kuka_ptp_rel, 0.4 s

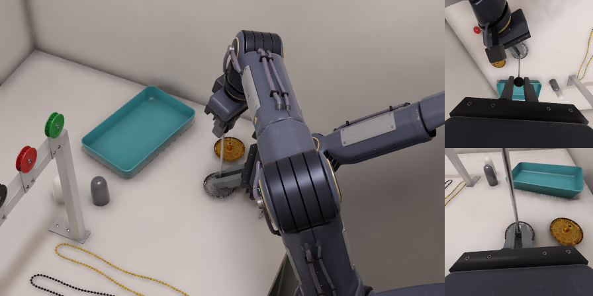R joints -39 59 15 88 46 -5 105, 441 319 24, 33 75 -57, 91 -41 0, 10. L joints -31 5 -29 93 -28 73 42, 441 319 184, 20 16 -97, -59 81 1, 20. Torso joints 360. Camera -431 544 1137, 64 -17 -75, -20 -98 4

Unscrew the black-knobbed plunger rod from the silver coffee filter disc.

R: PTP_REL {A1 0.06, A2 0.06, A3 0.09, A4 0.03, A5 -0.05, A6 -0.09, A7 -0.02}
R: GRIP(0.0)
L: PTP_REL {A1 -6.69, A2 9.03, A3 -9.75, A4 -6.82, A5 2.19, A6 9.01, A7 41.00}
L: GRIP(0.3)
